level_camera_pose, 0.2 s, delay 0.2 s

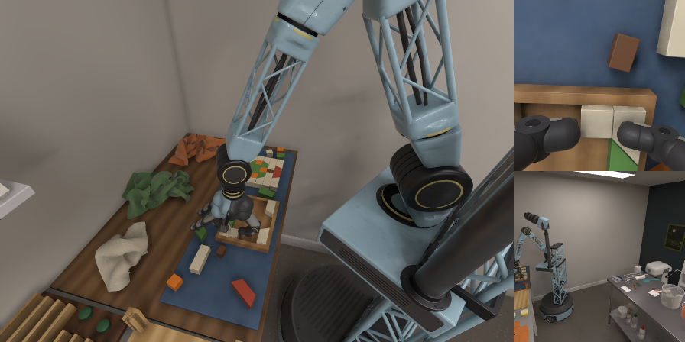R -55 636 442, -3 100 1, -97 -3 24, 30, tips 0 -28 158, 30 122 160, 0 25 160, -30 123 158. Camera 687, 2 65 76, 100 -3 0
R486659361497600501403497524030t500500500i500500500m500500500r500500500

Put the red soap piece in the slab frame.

R487653355497600502412497548029t500499500i500503498r500501499
